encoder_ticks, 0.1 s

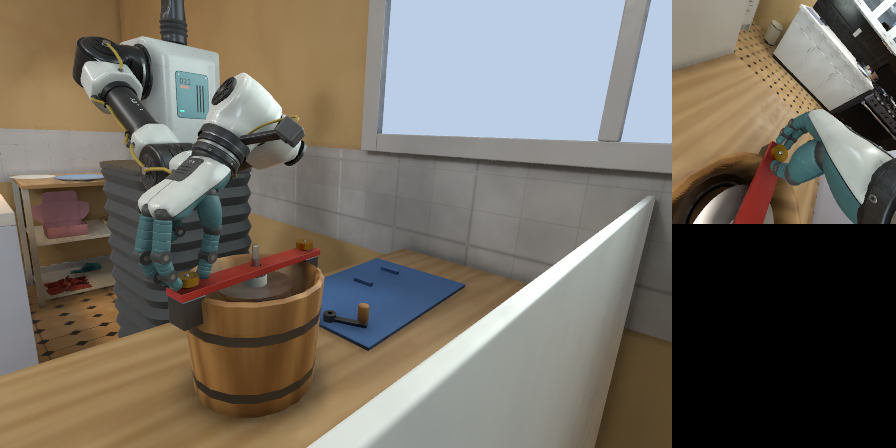R joints 48 -3 61 -40 -103 77, 586 -308 200, 0 0 -100, 7 -100 0, 25, tips 16 26 125, 24 66 125, 6 65 126, -10 43 56, -22 42 51. Torso joints 421. Base. Camera 986 -513 366, -62 75 -23, 76 65 4
2594,2012,2739,1588,875,2919,25,16,26,125,24,66,125,6,65,126,-10,43,56,-22,42,51,421,0,0,2048

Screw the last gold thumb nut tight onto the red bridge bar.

2510,2032,2913,1674,968,2630,33,15,23,124,24,70,125,6,71,125,-10,42,60,-21,41,54,421,0,0,2048
